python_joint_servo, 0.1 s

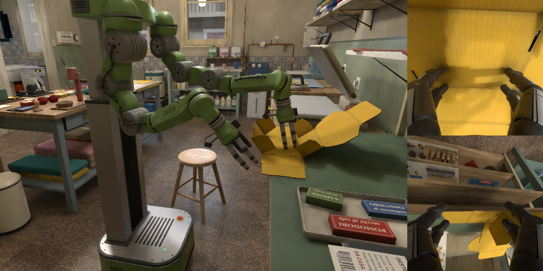R joints 17 -32 57 91 50 -96 -85, 529 -242 854, 64 18 -75, -21 98 6, 106, tips 18 -60 146, 18 61 146, -18 61 146, -18 -61 147. L joints -21 44 25 29 28 -103 -39, 693 -21 841, 24 -1 -97, 4 100 -1, 106, tips 19 61 146, 18 -61 147, -18 -61 146, -18 60 147. Torso joints 635. Base. Camera 558 -1094 1218, -20 92 -33, 98 21 0
right.servo_j([0.296, -0.562, 0.996, 1.590, 0.878, -1.678, -1.492])
right.gripper.move(0.106)
right.move_thumb(0.018, -0.060, 0.146)
right.move_index(0.018, 0.061, 0.146)
right.move_middle(-0.018, 0.061, 0.146)
right.move_ring(-0.018, -0.061, 0.147)
left.servo_j([-0.370, 0.773, 0.435, 0.510, 0.487, -1.796, -0.679])
left.gripper.move(0.106)
left.move_thumb(0.019, 0.061, 0.146)
left.move_index(0.018, -0.061, 0.147)
left.move_middle(-0.018, -0.061, 0.146)
left.move_ring(-0.018, 0.060, 0.147)
torso.move(0.635)
base.move(0.000, 0.000, 0.000)

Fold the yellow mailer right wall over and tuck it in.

right.servo_j([0.357, -0.639, 0.907, 1.686, 0.962, -1.561, -1.744])
right.move_index(0.018, 0.062, 0.146)
right.move_ring(-0.018, -0.061, 0.146)
left.servo_j([-0.372, 0.769, 0.405, 0.511, 0.461, -1.752, -0.698])
left.gripper.move(0.091)
left.move_thumb(0.019, 0.056, 0.148)
left.move_index(0.018, -0.061, 0.148)
torso.move(0.634)
